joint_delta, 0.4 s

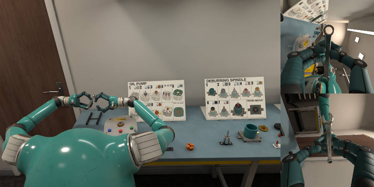R joints 64 32 -31 87 122 -48 -61, 524 85 256, 0 100 -1, 0 1 100, 28, tips 0 -23 130, 12 22 131, -12 22 131. L joints 63 56 -37 77 -23 65 -84, 555 115 261, 0 -100 1, 0 1 100, 7, tips 0 13 129, 12 -11 131, -12 -11 131. Torso joints 454. Base. Camera -464 -270 828, 89 6 -46, 4 -100 -6

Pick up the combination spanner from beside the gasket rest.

R506502496502493501501499t500500500i500500500m500500500 L500500500500500500501493t500494497i500506496m500505497 B500500500
